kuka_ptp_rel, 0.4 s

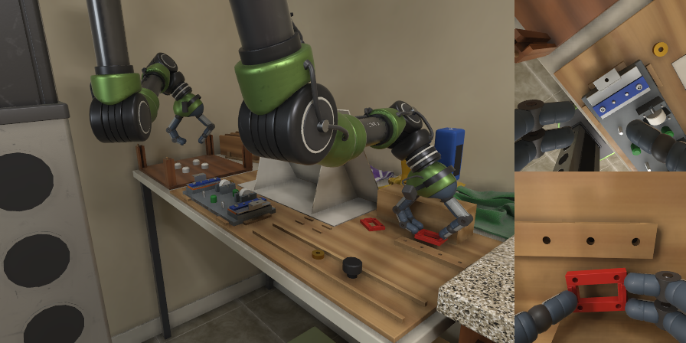R joints -11 10 78 -43 -90 -83, 536 -218 29, 5 -5 -100, -10 99 -5, 37, tips 0 -27 129, 12 27 131, -12 27 131. L joints 54 -8 121 43 -110 103, 322 432 160, 0 0 -100, 77 -64 0, 40, tips 0 29 129, 12 -28 131, -12 -28 131. Torso joints 739. Base. Camera -107 -554 366, 54 80 -28, 82 -57 -5

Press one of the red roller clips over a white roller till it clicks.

R: PTP_REL {A1 -3.95, A2 -13.31, A3 22.34, A4 0.34, A5 -1.34, A6 -11.89}
R: GRIP(21.9)
L: PTP_REL {A1 11.43, A2 6.01, A3 -4.91, A4 0.11, A5 0.30, A6 1.49}
L: GRIP(39.5)
